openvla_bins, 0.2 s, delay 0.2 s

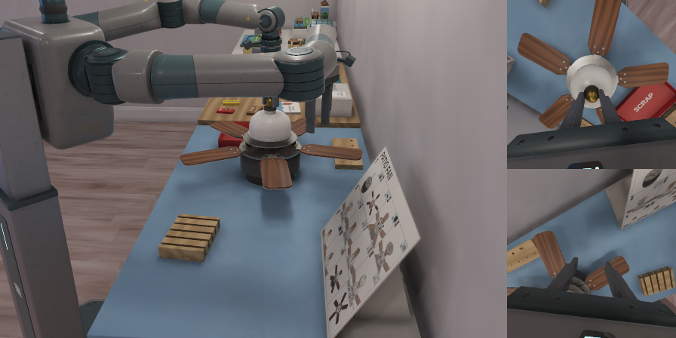R 185 -127 1458, 1 90 43, -64 34 -69, 66. L 56 -217 1640, 1 90 43, -65 -32 69, 35. Base. Camera 771, -1 -90 -43

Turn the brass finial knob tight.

128 128 128 128 128 128 131 128 128 128 127 48 90 69 128 128 128
